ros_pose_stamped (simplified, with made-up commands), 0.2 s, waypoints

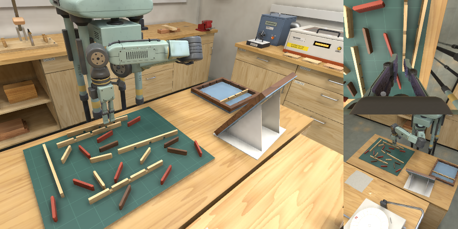R 466 -210 81, 0 1 -100, -100 0 0, 15. Base. Camera 1146 -441 548, -65 53 -55, 61 79 4
pose: {position: {x: 0.4656, y: -0.2099, z: 0.0812}, orientation: {x: -0.707, y: 0.707, z: 0.004, w: 0.004}}
gripper: {position: 0.0147}
base: {forward: 0.0000, left: 0.0000, turn_left: 0.000}

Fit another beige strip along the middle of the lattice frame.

pose: {position: {x: 0.4541, y: -0.2769, z: 0.0692}, orientation: {x: -0.704, y: 0.710, z: 0.000, w: 0.003}}
base: {forward: -0.0005, left: -0.0003, turn_left: 0.000}
